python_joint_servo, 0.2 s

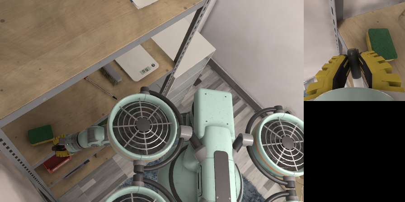R joints -89 22 -18 19 -26 -32 -20, 98 563 577, -12 75 -66, 88 38 27, 17. Torso joints 675. Camera -230 385 1739, 45 -14 -88, 6 -98 19
arm.servo_j([-1.556, 0.385, -0.308, 0.338, -0.461, -0.561, -0.342])
arm.gripper.move(0.017)
torso.move(0.675)

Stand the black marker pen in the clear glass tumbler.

arm.servo_j([-1.465, 0.396, -0.283, 0.322, -0.381, -0.529, -0.293])
arm.gripper.move(0.013)
